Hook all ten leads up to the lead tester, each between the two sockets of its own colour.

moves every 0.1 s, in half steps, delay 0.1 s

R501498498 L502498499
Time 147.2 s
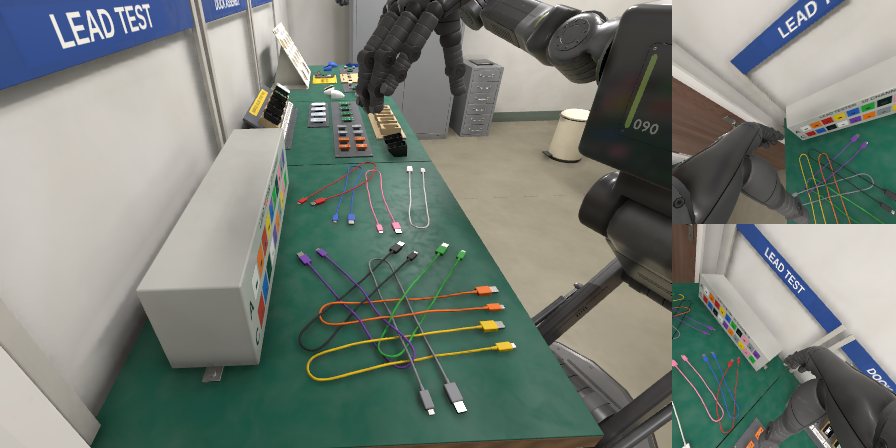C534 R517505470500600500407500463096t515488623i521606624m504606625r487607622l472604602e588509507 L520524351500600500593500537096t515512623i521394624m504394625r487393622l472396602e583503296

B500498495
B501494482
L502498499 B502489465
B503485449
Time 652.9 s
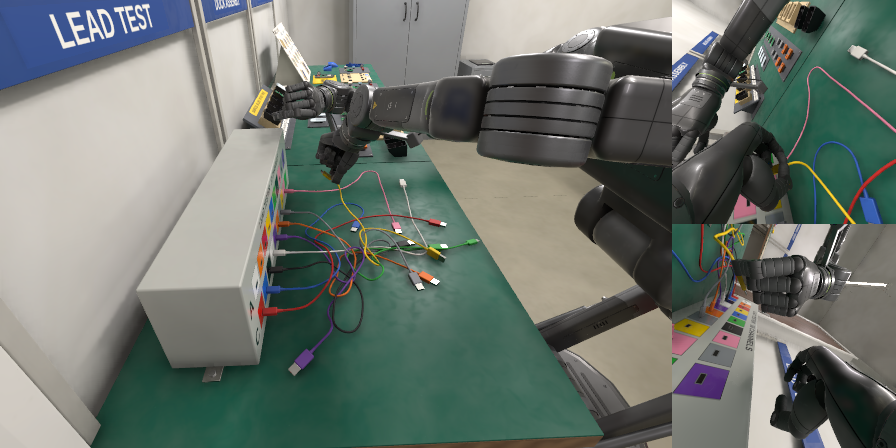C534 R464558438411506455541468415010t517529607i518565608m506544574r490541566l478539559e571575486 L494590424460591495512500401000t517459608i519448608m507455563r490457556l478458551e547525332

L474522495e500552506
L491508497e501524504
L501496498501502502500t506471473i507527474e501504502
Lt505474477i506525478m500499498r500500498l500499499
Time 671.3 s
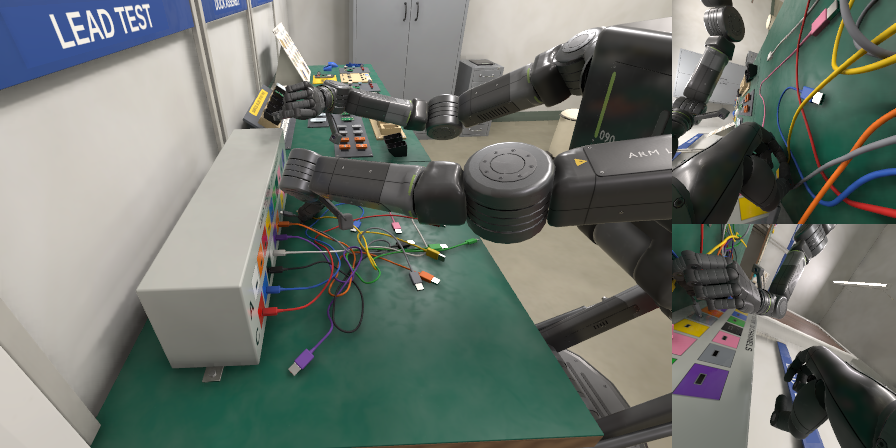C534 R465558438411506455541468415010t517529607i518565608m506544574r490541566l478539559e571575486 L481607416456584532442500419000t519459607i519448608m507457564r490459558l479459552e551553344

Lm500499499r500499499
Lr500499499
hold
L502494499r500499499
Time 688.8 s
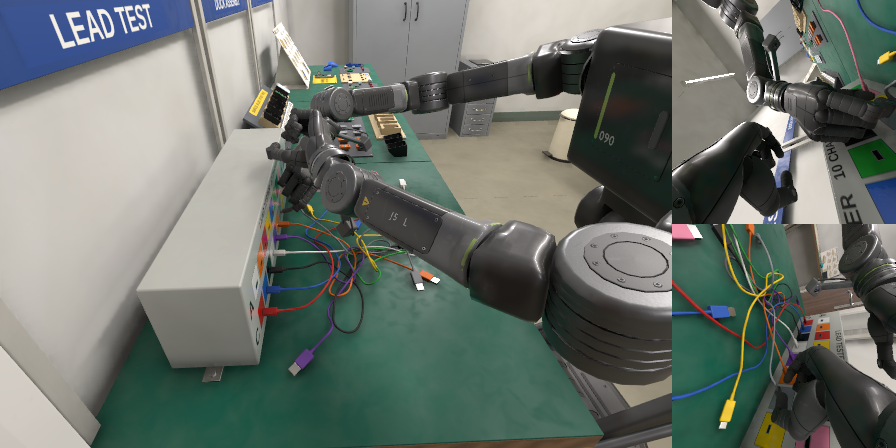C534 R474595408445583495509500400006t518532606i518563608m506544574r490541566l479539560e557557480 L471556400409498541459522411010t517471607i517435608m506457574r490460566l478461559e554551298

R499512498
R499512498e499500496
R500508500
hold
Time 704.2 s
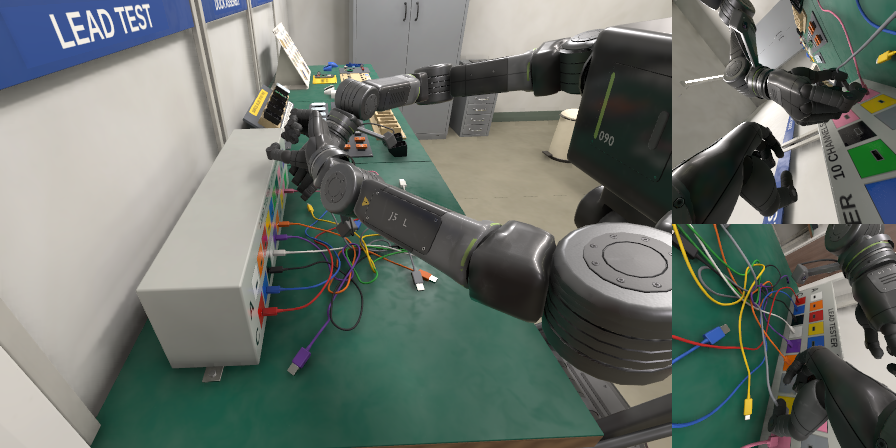C534 R482592414451586514473500404014t518523606i518562608m507543574r490540566l479539560e562554488 L471556400409498541459522411010t517471607i517435608m506457574r490460566l478461559e554551298

R526502505499522496500
R525502505499522498500
R525502507499522498500
R525502505499522498500
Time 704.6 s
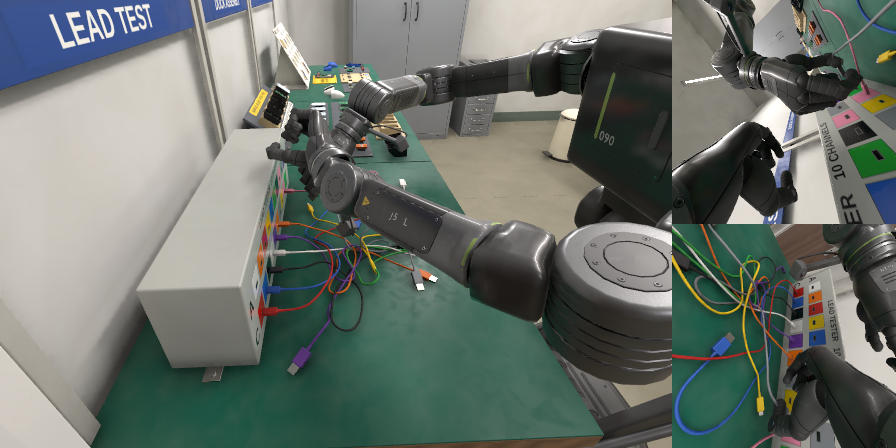C534 R487593416455587520459500409014t518523606i518562608m507543574r490540566l479539560e564555490 L471556400409498541459522411010t517471607i517435608m506457574r490460566l478461559e554551298

R526502505499522496500t501500501
R526504505499520496500
R524506503499520498500
R520508502499518498500
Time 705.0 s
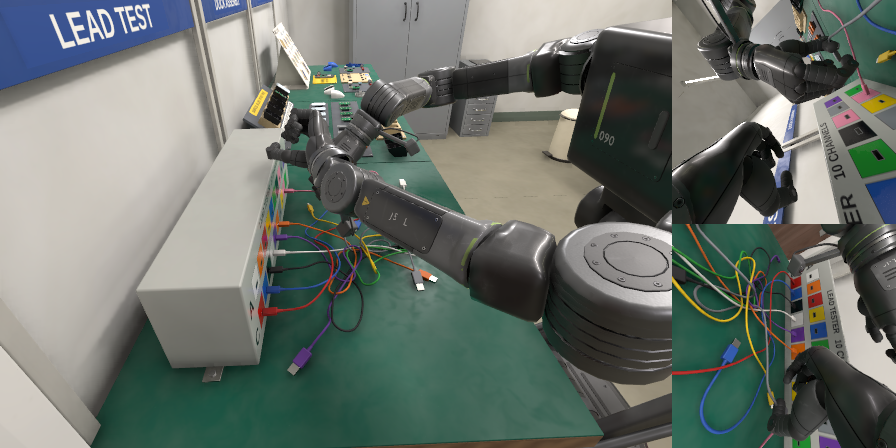C534 R492594417460588525446500416014t519523607i518562608m507543574r490540566l479539560e565556491 L471556400409498541459522411010t517471607i517435608m506457574r490460566l478461559e554551298

R516510499499518498500
R512512498499516498500
R511514497499514498500t499500500
R511516497499514498500
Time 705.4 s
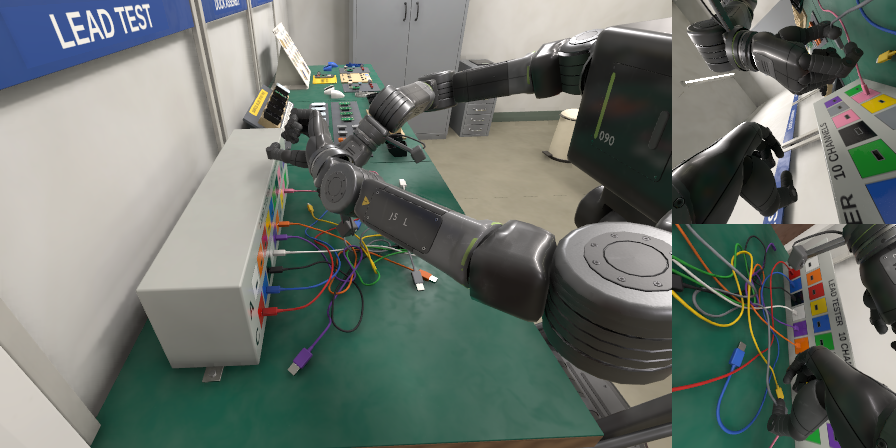C534 R495597418465589529437500423014t519523607i518562608m507543574r490540566l479539560e565558490 L471556400409498541459522411010t517471607i517435608m506457574r490460566l478461559e554551298

R511516497498516499500t499500499
R510518497498516499500
R510516497500514500500
R510518497500514500500
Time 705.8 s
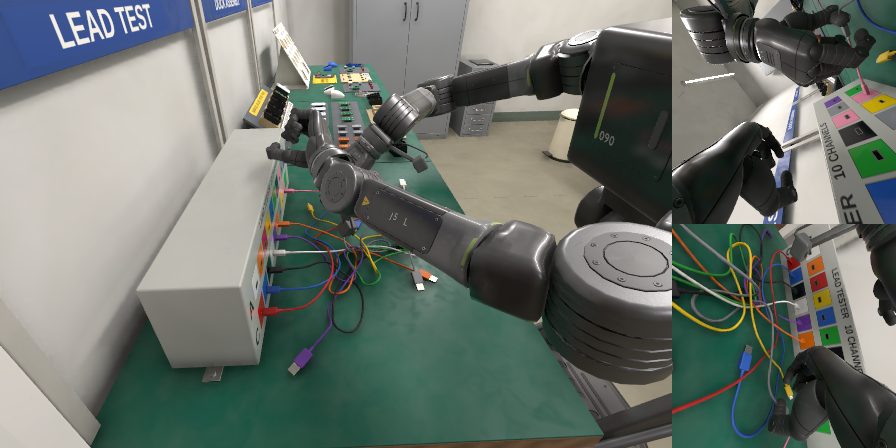C534 R496600418469590531429500430014t518524606i518562608m507543574r490540566l479539560e565561489 L471556400409498541459522411010t517471607i517435608m506457574r490460566l478461559e554551298

R510518497499512498500
R506518498499508498500
R504518499
R504518499
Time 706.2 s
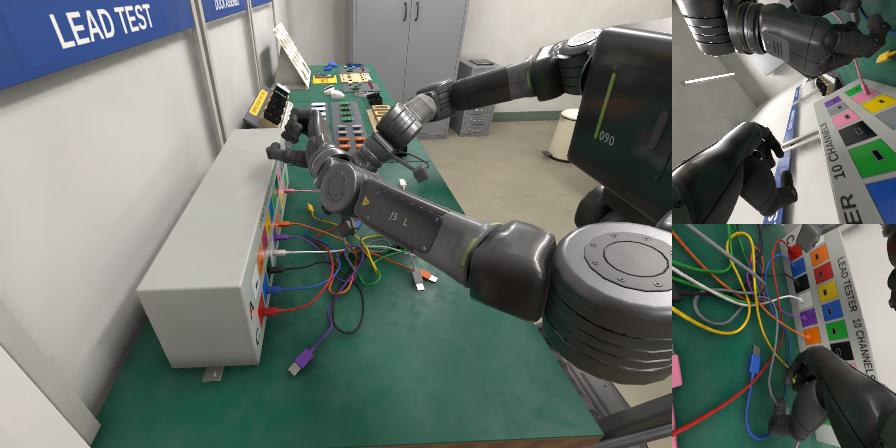C534 R498604417472590533424500435014t518524606i518562608m507543574r490540566l479539560e565564487 L471556400409498541459522411010t517471607i517435608m506457574r490460566l478461559e554551298

R502512499
hold
hold
hold
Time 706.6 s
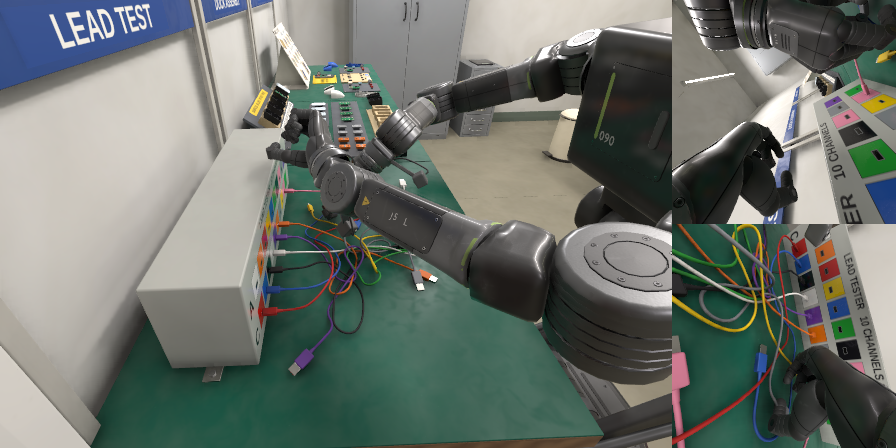C534 R498607417472590533424500435014t518524606i518562608m507543574r490540566l479539560e566565487 L471556400409498541459522411010t517471607i517435608m506457574r490460566l478461559e554551298

hold
R502496499
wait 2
R502496499
Rt501498500i500503500
Rt499489501i499511500
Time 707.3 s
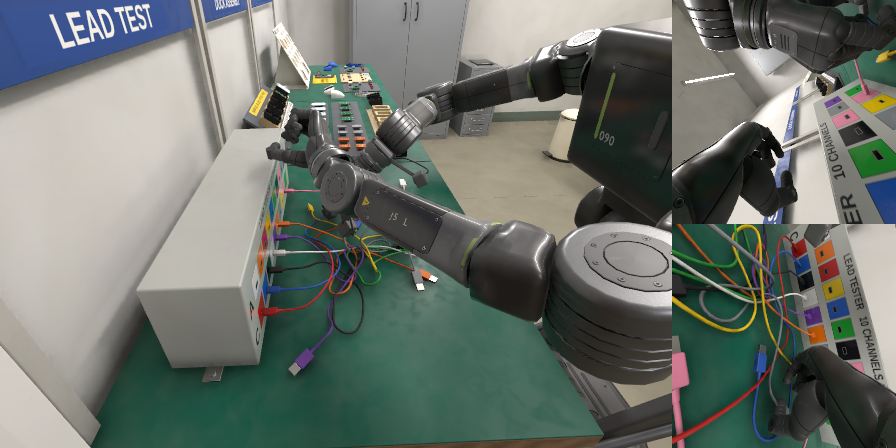C534 R498607417472590533424500435014t518523606i518562608m507543574r490540566l479539560e566565487 L471556400409498541459522411010t517471607i517435608m506457574r490460566l478461559e554551298

Rt496483501i498515499
Rt495485501
Rt497491500
Rt499497499i500502500
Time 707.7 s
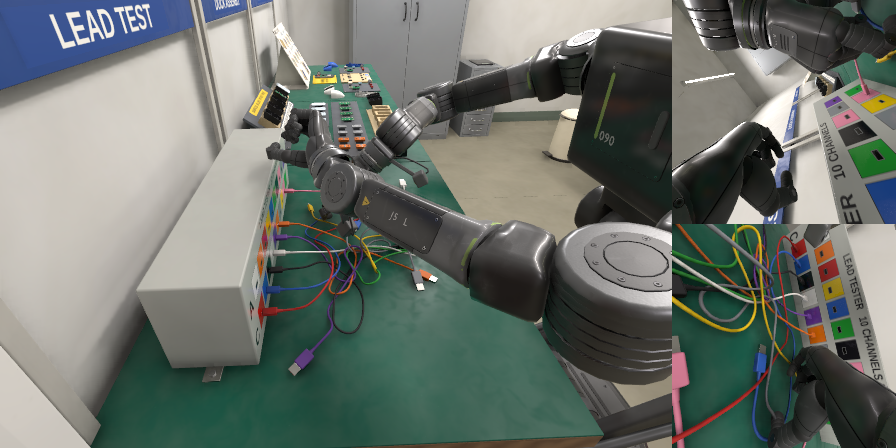C534 R498607417472590533424500435037t514508609i516576607m507543574r490540566l479539560e566565487 L471556400409498541459522411010t517471607i517435608m506457574r490460566l478461559e554551298

Rt501501498
Rt501501498
hold
Rt501499498
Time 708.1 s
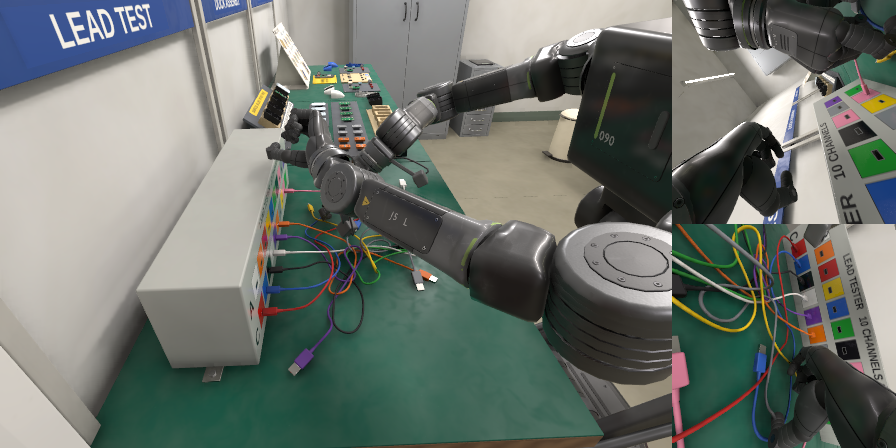C534 R498607417472590533424500435036t514509608i516577607m507543574r490540566l479539560e566565487 L471556400409498541459522411010t517471607i517435608m506457574r490460566l478461559e554551298

hold
Rt502498498
hold
hold
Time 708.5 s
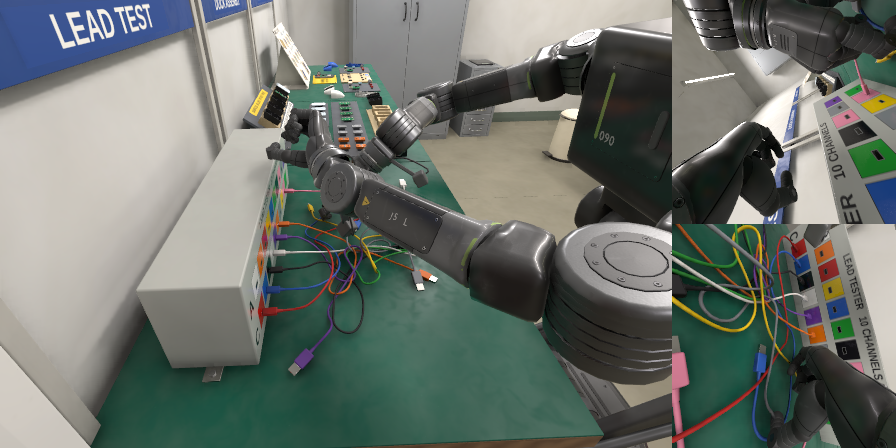C534 R498607417472590533424500435036t515509608i516577607m507543574r490540566l479539560e566565487 L471556400409498541459522411010t517471607i517435608m506457574r490460566l478461559e554551298

hold
R501486498
R501476498
R501472498
R502476499
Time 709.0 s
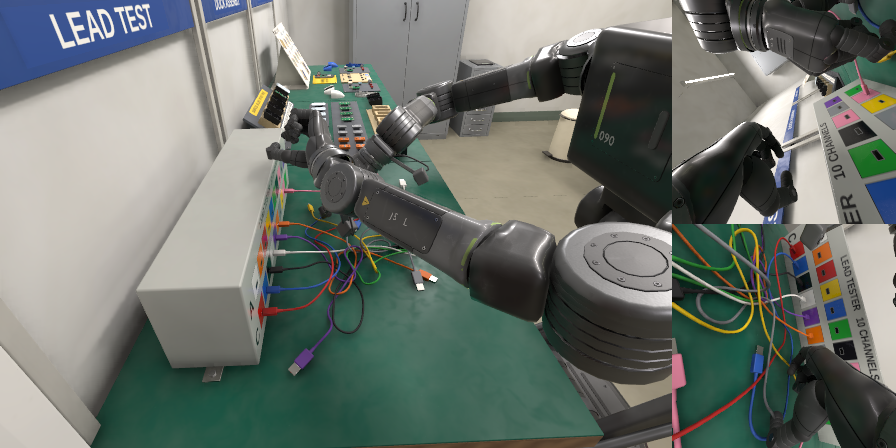C534 R498605417472590533424500435036t516509608i516577607m507543574r490540566l479539560e565564487 L471556400409498541459522411010t517471607i517435608m506457574r490460566l478461559e554551298

R502484501
hold
R502496499
hold
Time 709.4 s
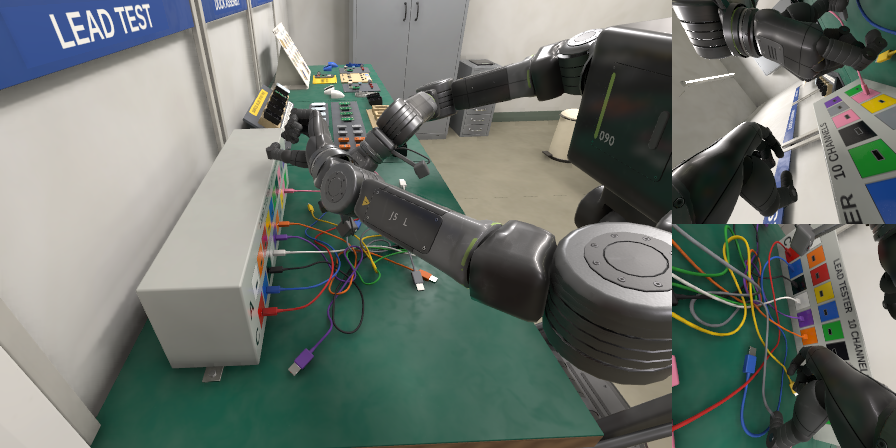C534 R498602417472590533424500435036t516509608i516577607m507543574r490540566l479539560e565563487 L471556400409498541459522411010t517471607i517435608m506457574r490460566l478461559e554551298

hold
Rt507493504
Rt508484504
Rt494485506
Rt485490504
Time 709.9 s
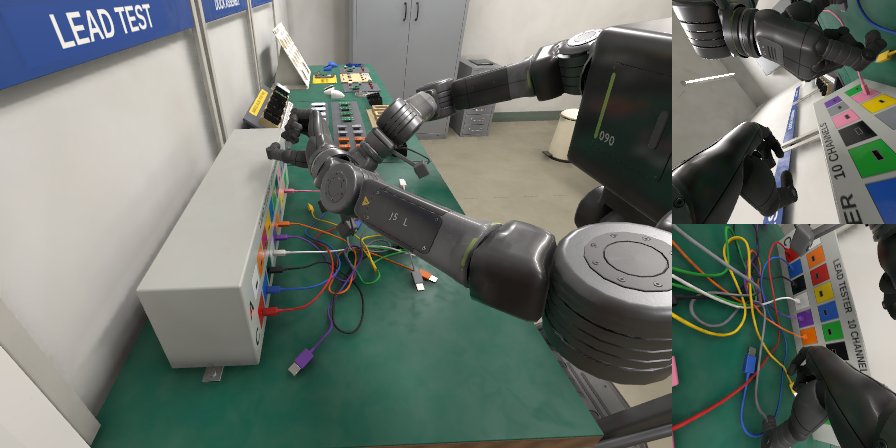C534 R498601417472590533424500435047t523498613i516577607m507543574r490540566l479539560e565563487 L471556400409498541459522411010t517471607i517435608m506457574r490460566l478461559e554551298

Rt484495504
Rt487497503
Rt490496501
Rt491495500
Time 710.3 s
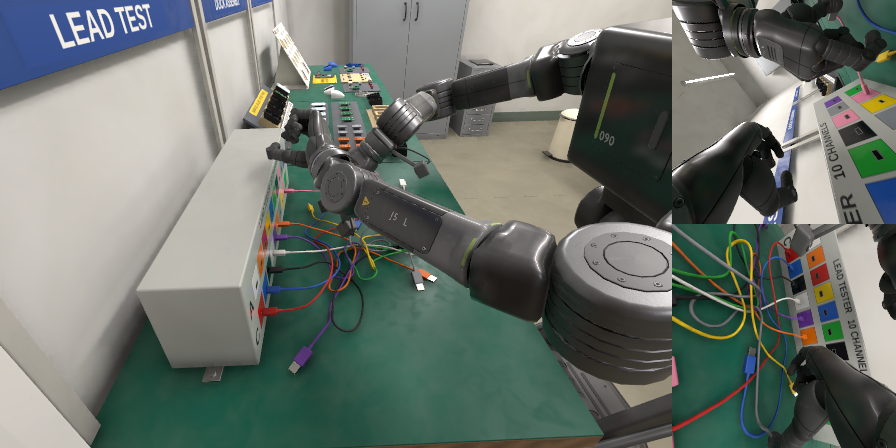C534 R498601417472590533424500435054t504491618i516577607m507543574r490540566l479539560e565563487 L471556400409498541459522411010t517471607i517435608m506457574r490460566l478461559e554551298

Rt493494499
Rt495495499
Rt496495498
Rt496496498
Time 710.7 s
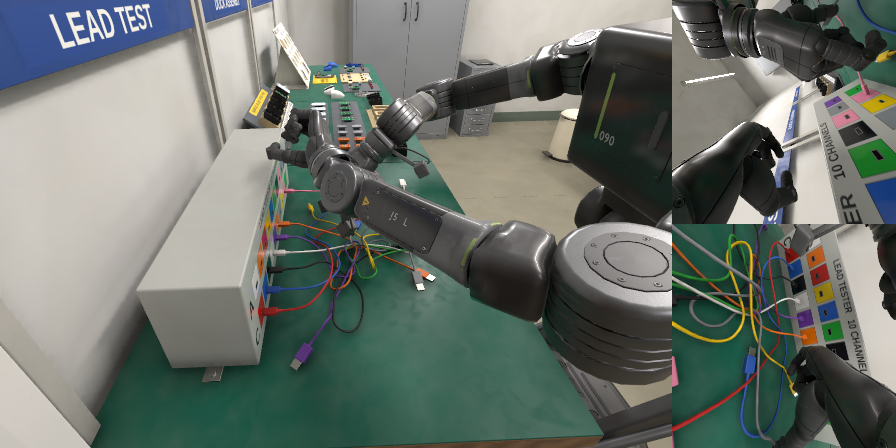C534 R498602417472590533424500435060t497485617i516577607m507543574r490540566l479539560e565563487 L471556400409498541459522411010t517471607i517435608m506457574r490460566l478461559e554551298

Rt497497498
hold
hold
R502498501500496500500t504503503i500499500e502490506
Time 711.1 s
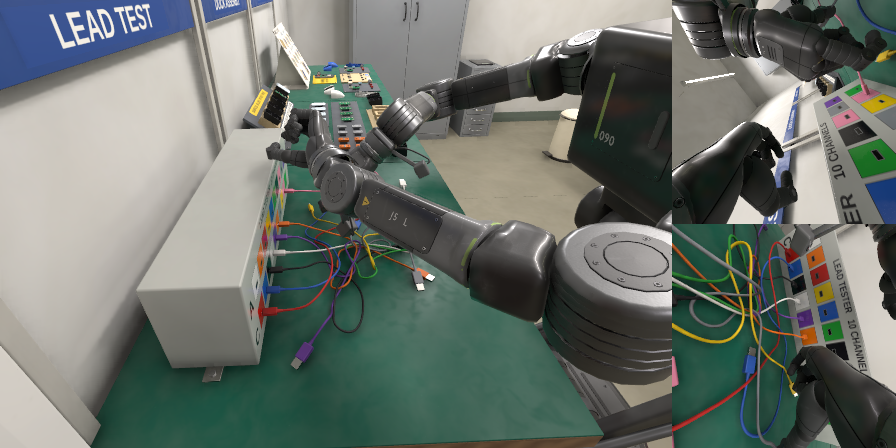C534 R498602417472590533424500435063t494482616i516577607m507543574r490540566l479539560e565563487 L471556400409498541459522411010t517471607i517435608m506457574r490460566l478461559e554551298

R503498503500490500500t521512508i501494500
R503496503502486499500t520512508i501492500
R503498503502486499500t513524506i501493498m500500499r500500499l500500499
R503498503500486500500t505543500i503484493m500500497r500500497l500500498
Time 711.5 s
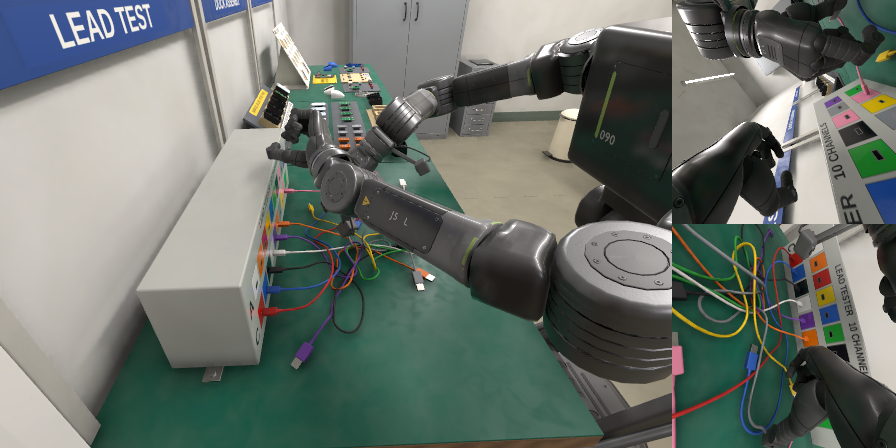C534 R498601418470590532428501430049t513493624i517571607m507543574r490540566l479539560e566561489 L471556400409498541459522411010t517471607i517435608m506457574r490460566l478461559e554551298

R503498503500488500500t505560488i505476486l501500497
R503498503500488500500t506555477i505474485m500500497r500500497
R503496503502486499500t506530479i503483493m500500497r500500497l501501497
R503498503502486499500t502502487i501492503m500500497r500500497
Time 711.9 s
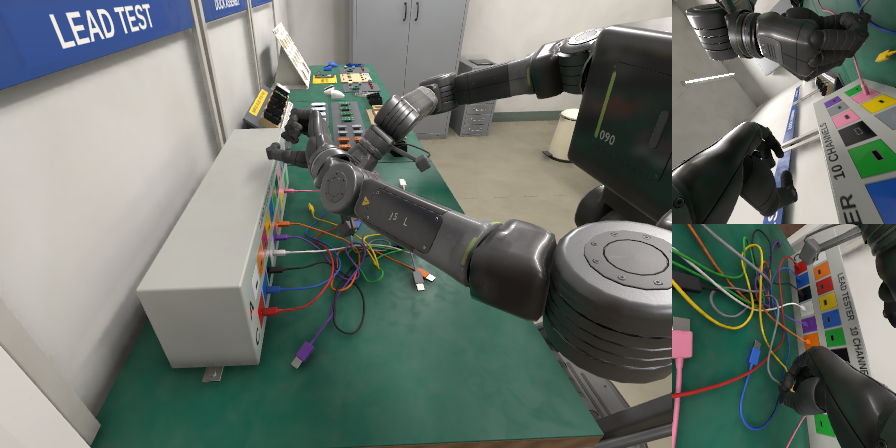C534 R498602419467590529435501424000t517556612i522545593m507543570r490540563l479539557e567560491 L471556400409498541459522411010t517471607i517435608m506457574r490460566l478461559e554551298

R503498503500486500500t502498488i501492504m500500497r500500497l500500498
R503498503500488500500t499478498i496515515m499500506r500501504l500500504
R504498505500488500500t500479495i495525515
R503496503502486499500t500476494i495528513l500500504
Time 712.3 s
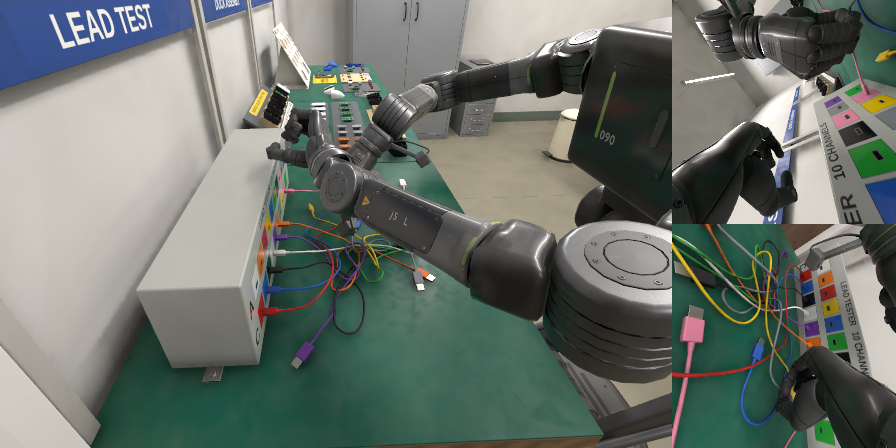C534 R498602419465590527442502418000t517539608i522542599m506543571r490540563l479539557e568559493 L471556400409498541459522411010t517471607i517435608m506457574r490460566l478461559e554551298

R503496503502486499500t500482495i497519505r500500502
R503496503500488500500t500489497i499507501
R504498505500488500500
R503498503500486500500t500497498
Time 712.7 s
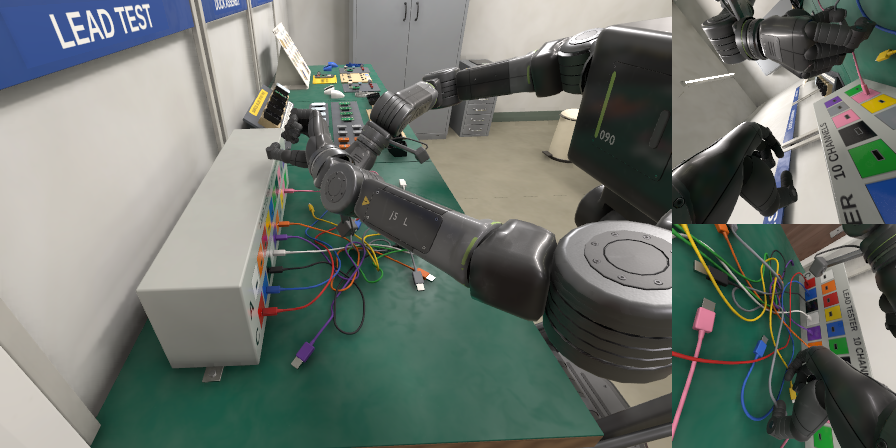C534 R499601420463590524450502413019t518521605i518567608m506543574r490541566l479539559e570558495 L471556400409498541459522411010t517471607i517435608m506457574r490460566l478461559e554551298

R503498503502486499500t500498497
R503498503502486499500t500499497
R503498503502488499500t500499498
R503498503500488500500t500498499
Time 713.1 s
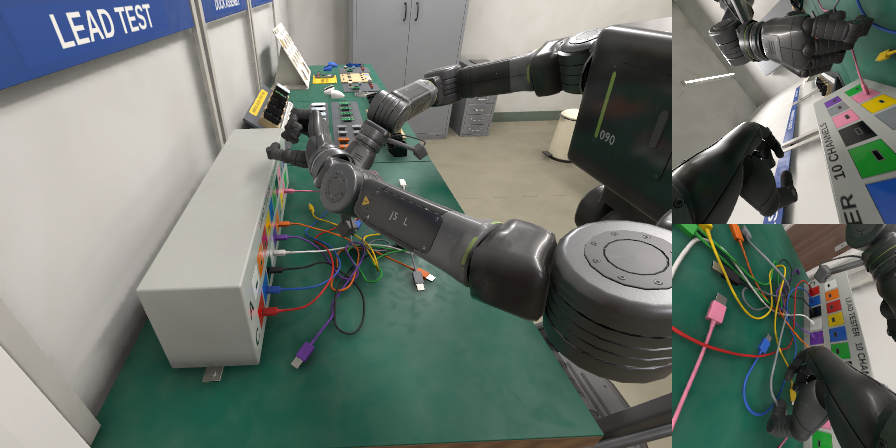C534 R499601421461590521459503409017t519522604i518567608m506543574r490541566l479539559e571557497 L471556400409498541459522411010t517471607i517435608m506457574r490460566l478461559e554551298

R503498503500486500500t500497500
R503498503500486500500t500497501
R503496503502486499500
R503496503502488499500t500498501
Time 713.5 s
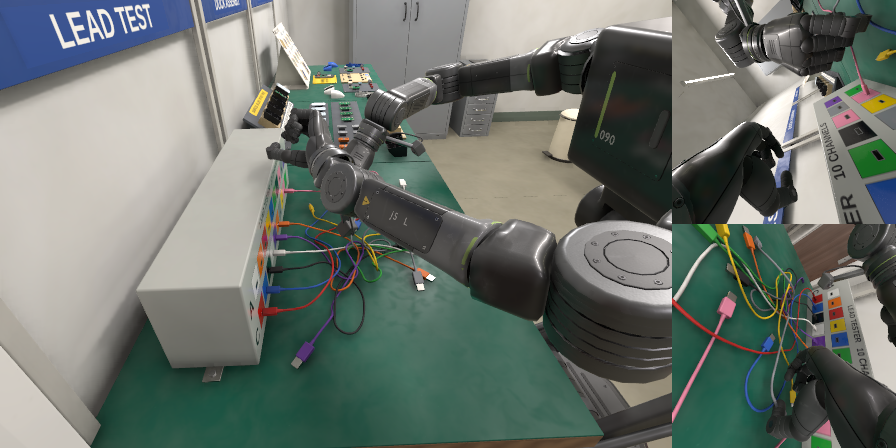C534 R499602422459590518467504406019t519521605i518567608m506543574r490541566l479539559e572556498 L471556400409498541459522411010t517471607i517435608m506457574r490460566l478461559e554551298

R503496503500488500500
R503498503500486500500
R503498503502486499500
R503498503502486499500
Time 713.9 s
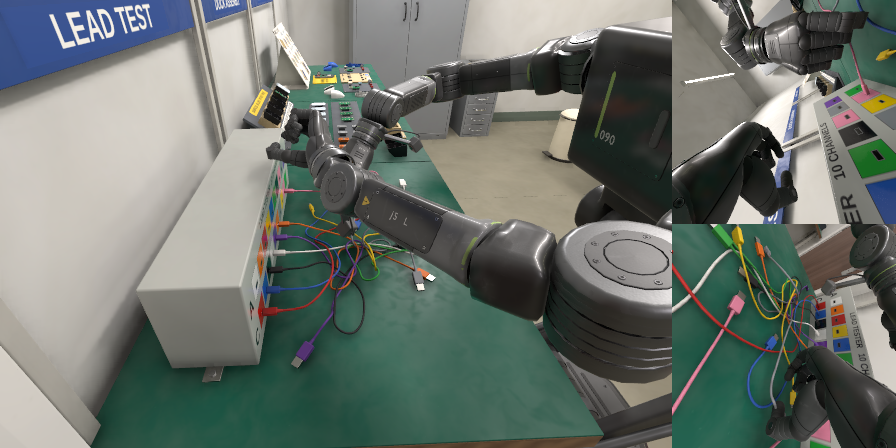C534 R499602423458590514476504403020t519520606i518567608m506543574r490541566l479539559e572555499 L471556400409498541459522411010t517471607i517435608m506457574r490460566l478461559e554551298

R503498503502486499500
R503498503500488500500
R503498503500488500500t501500501
R503498503500490500500
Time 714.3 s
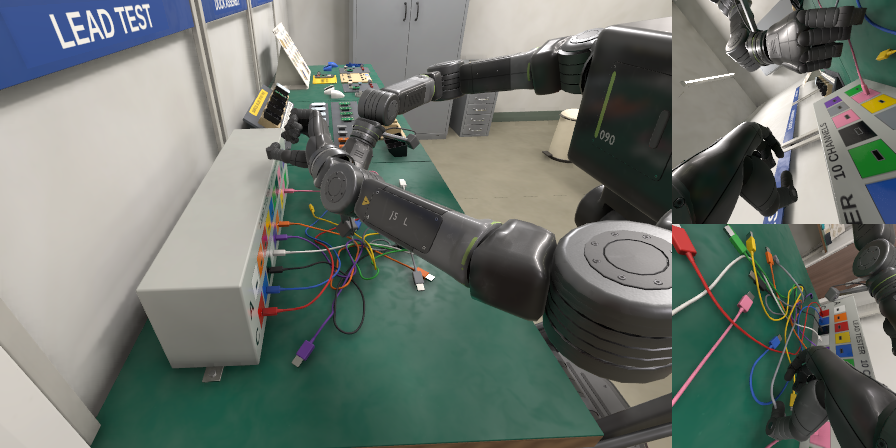C534 R499602423457590511484505401020t519520606i518567608m506543574r490541566l479539559e573554499 L471556400409498541459522411010t517471607i517435608m506457574r490460566l478461559e554551298

R502498501502490499500
R502498501502492499500t501499500
R502500499502492499500t500499500
R502500501500492500500t499499500
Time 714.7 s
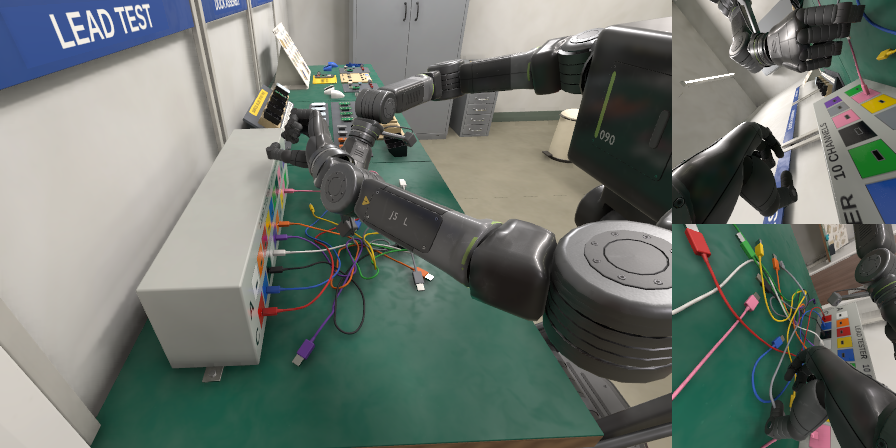C534 R499602424457590510490506401020t520520607i518567608m506543574r490541566l479539559e573554500 L471556400409498541459522411010t517471607i517435608m506457574r490460566l478461559e554551298

R502500501500492500500
R502500501500492500500
R502500501502492501500t499500500
R504500501502490501500t499500500
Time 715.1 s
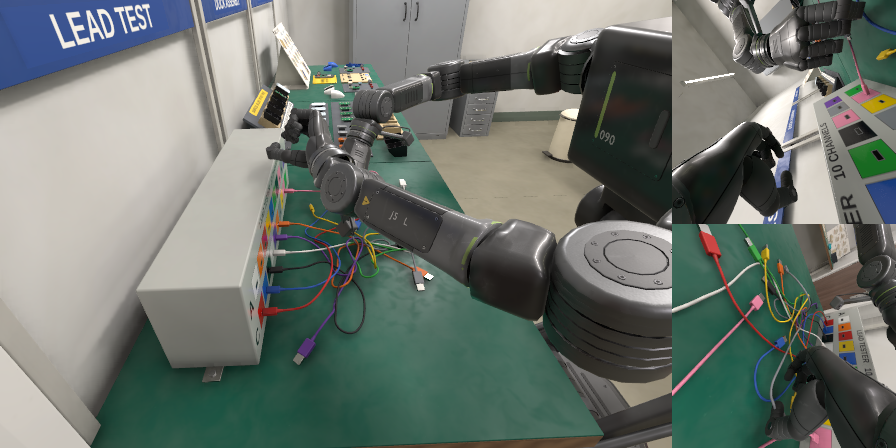C534 R500602424456590507496506400021t519519606i518567608m506543574r490541566l479539559e573554500 L471556400409498541459522411010t517471607i517435608m506457574r490460566l478461559e554551298

R504500501502490499500t498500500
R502500501500492500500
R502500499500492500500
R502500501500492500500
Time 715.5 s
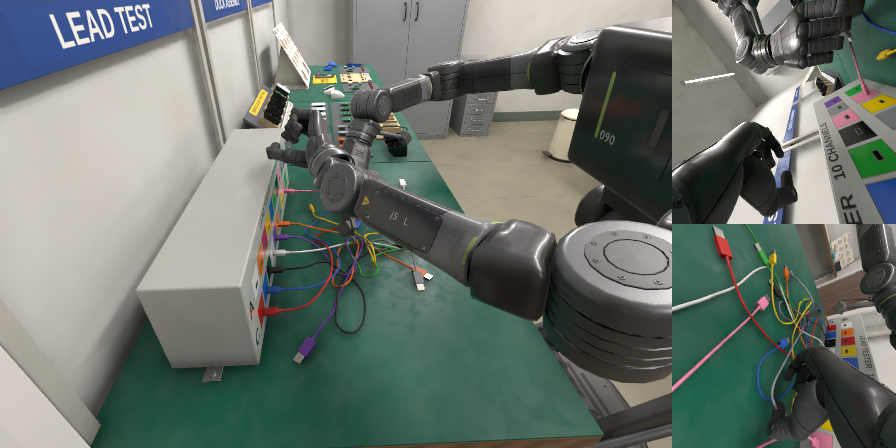C534 R500603424456590505502507400020t518520606i518567608m506543574r490541566l479539559e573554500 L471556400409498541459522411010t517471607i517435608m506457574r490460566l478461559e554551298

R502498501502492499500e496494499
R502498501502492501500
R502498499501492502500
R502500499500494500500
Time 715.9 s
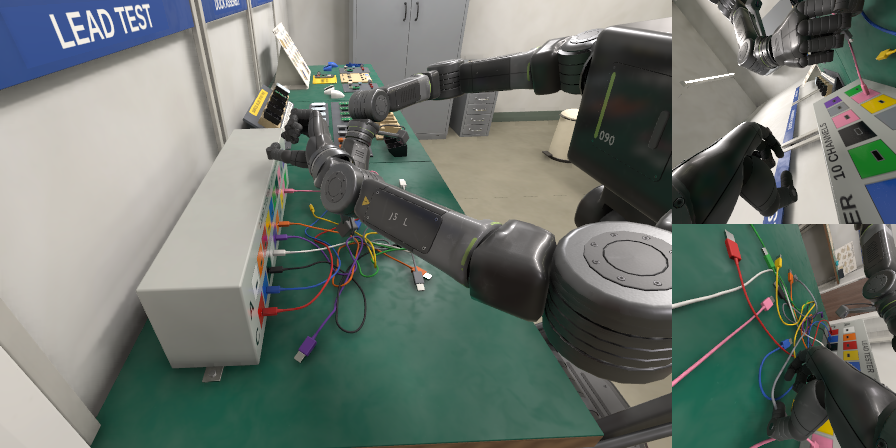C534 R500603425456589504507508401020t517520606i518567608m506543574r490541566l479539559e573553500 L471556400409498541459522411010t517471607i517435608m506457574r490460566l478461559e554551298

hold
hold
Rt500499500
hold
hold
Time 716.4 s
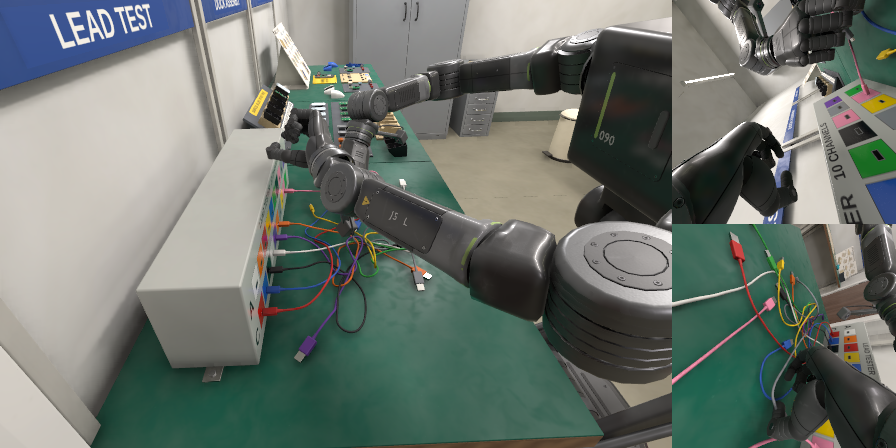C534 R500603425456590503510508401020t517519606i518567608m506543574r490541566l479539559e572554499 L471556400409498541459522411010t517471607i517435608m506457574r490460566l478461559e554551298

R502498499500498500500
R502498501500494500500
R502500501502492499500
R502500501502492501500
R504500501501492502500
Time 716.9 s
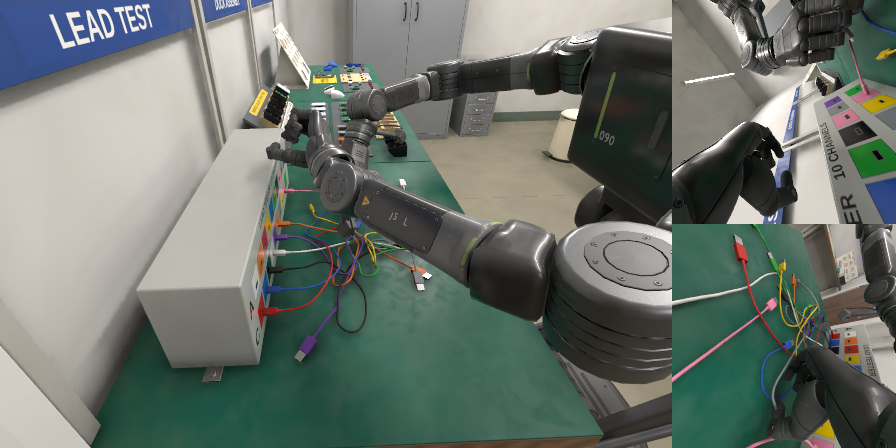C534 R500604425456590501513508401021t517519606i518567608m506543574r490541566l479539559e572554499 L471556400409498541459522411010t517471607i517435608m506457574r490460566l478461559e554551298

R504498501500492500500
R502500501502490499500
R502500499502490499500
R502500501500492500500t499502500
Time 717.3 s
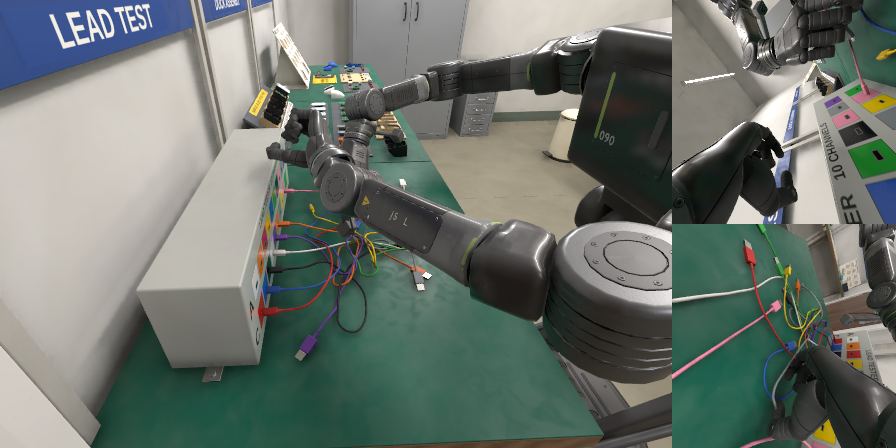C534 R500604425455589499519509402021t517519606i518567608m506543574r490541566l479539559e572554499 L471556400409498541459522411010t517471607i517435608m506457574r490460566l478461559e554551298

R502500501500492500500t500504500
R502500501501492502500
R502500501502492501500t500505500
R502500501502492499500t500504499i501495498
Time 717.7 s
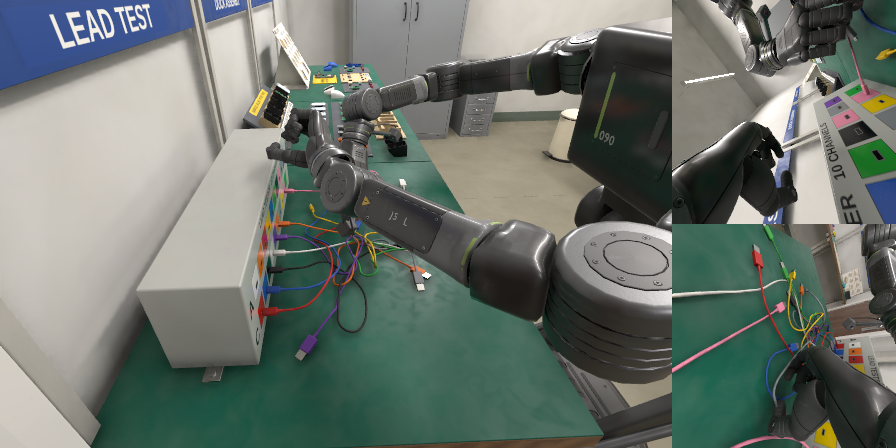C534 R500604426455589497524509403017t517523606i518567608m506543574r490541566l479539559e572554499 L471556400409498541459522411010t517471607i517435608m506457574r490460566l478461559e554551298

R502498499502492499500t500513496i502486494m500500498r500500498l500500498
R502498499500492500500t502519492i504481490m501500497r500500497
R502498501500492500500t501513495i502488494m501500497l501500497
R502500501500490500500t500490503i498513505m500500502r500500502l500500502
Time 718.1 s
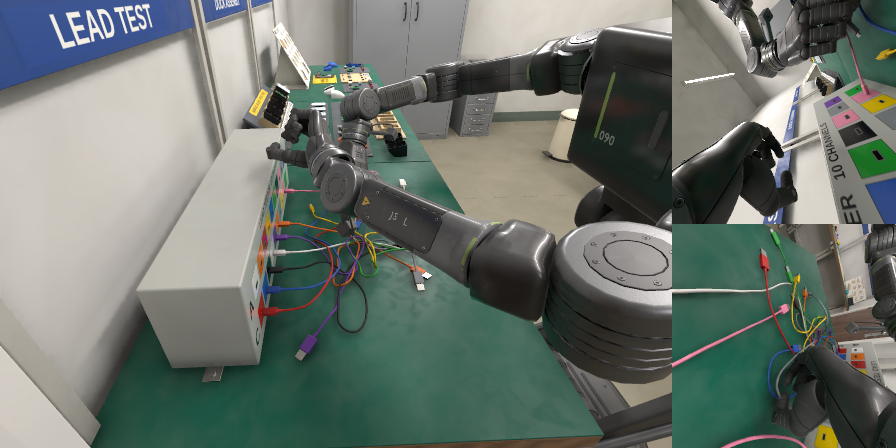C534 R500605426455589496529510405000t518536603i520554602m506543572r490541564l479539558e571555498 L471556400409498541459522411010t517471607i517435608m506457574r490460566l478461559e554551298

R502500501502492501500t499485506m500500502r500500502l500500502
Rt499484506i498513505m500500502
R502498499500498500500t499490504m500501501r500500501l500500501
Rt499494502
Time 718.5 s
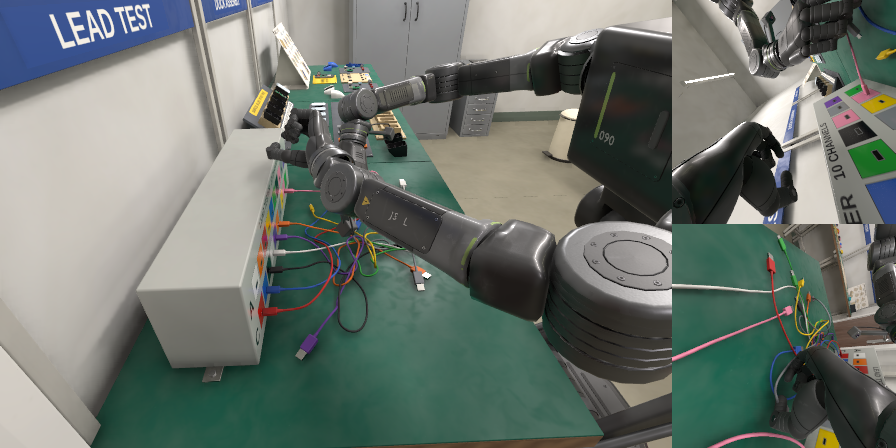C534 R500605427455589494534511407013t518526607i518566607m507543573r490540565l479539559e571555498 L471556400409498541459522411010t517471607i517435608m506457574r490460566l478461559e554551298

hold
Rt500500499
Rt500501499i499500501
Rt500502499
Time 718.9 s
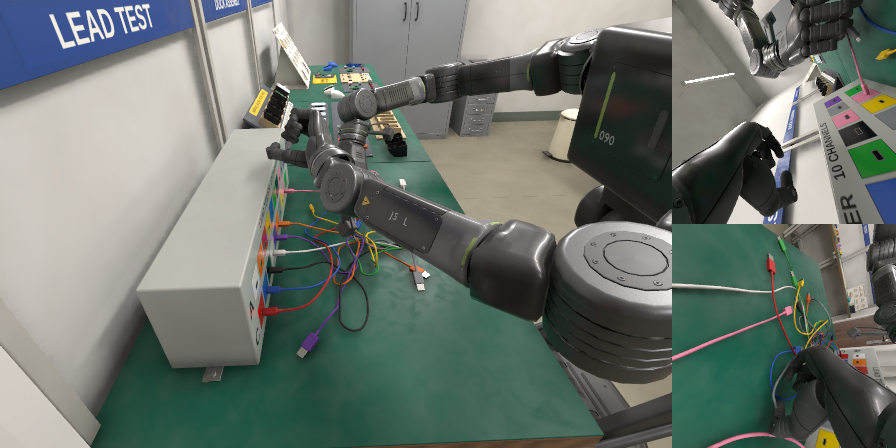C534 R500605427456589493535510407019t517521609i518567607m506544574r490540566l479539560e571555498 L471556400409498541459522411010t517471607i517435608m506457574r490460566l478461559e554551298

Rt500503498
hold
Rt500503498i500500499
hold
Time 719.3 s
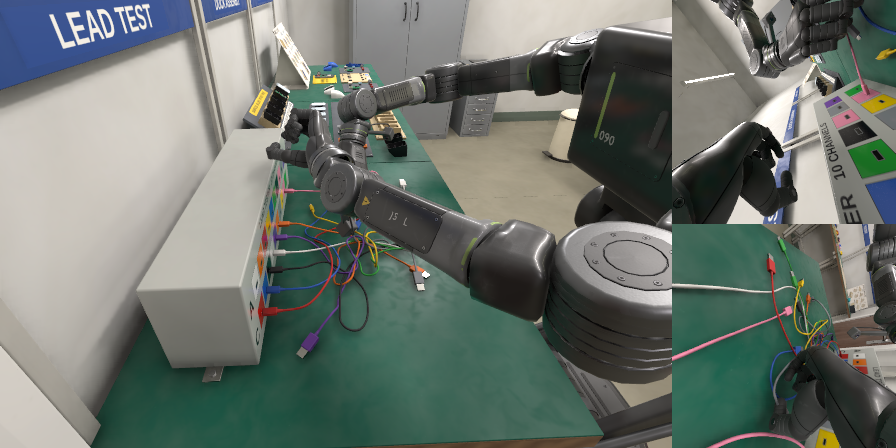C534 R500605427456589493535510407015t517525606i517567608m506544574r490540566l479539560e571555498 L471556400409498541459522411010t517471607i517435608m506457574r490460566l478461559e554551298

hold
hold
R506496498500494500500
R508498498500486500500
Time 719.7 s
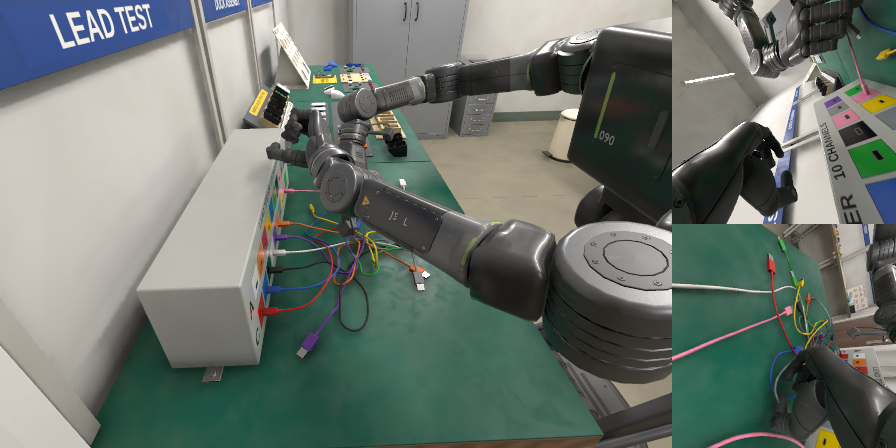C534 R500605427456589493535510407013t517527605i517567607m506544574r490540566l479539560e571555498 L471556400409498541459522411010t517471607i517435608m506457574r490460566l478461559e554551298

R508500498501482502500
R506504498501482502500
R504504499
R504506499
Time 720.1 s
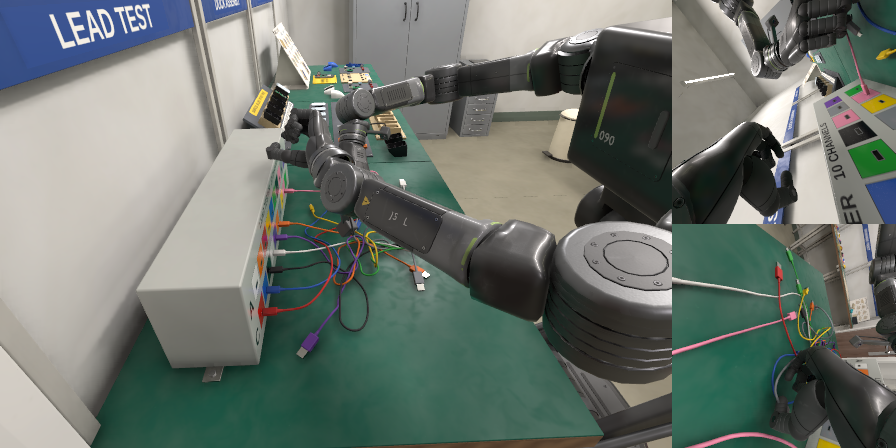C534 R501606426456589489544510411013t517527605i517567608m506544574r490540566l479539560e571556497 L471556400409498541459522411010t517471607i517435608m506457574r490460566l478461559e554551298

R502506499
R502504499502500499500i500499500
hold
Rt500499501
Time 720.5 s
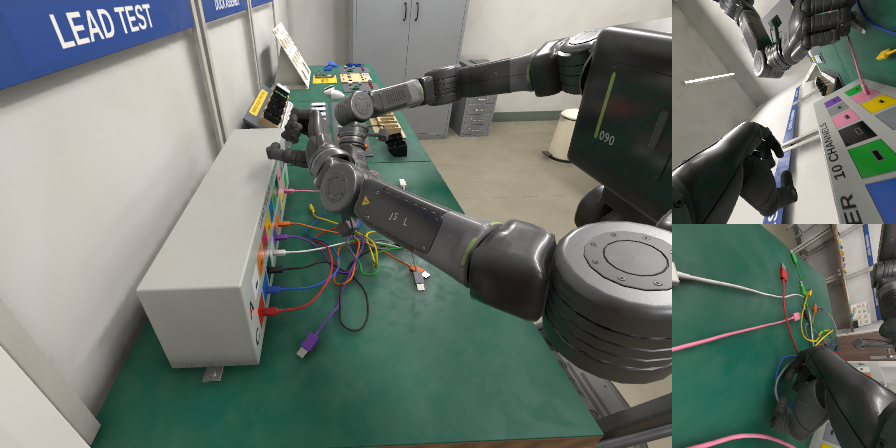C534 R502607426456589488545511412013t517527605i517567608m506544574r490540566l479539560e571556497 L471556400409498541459522411010t517471607i517435608m506457574r490460566l478461559e554551298

hold
hold
hold
R502488499i500498500
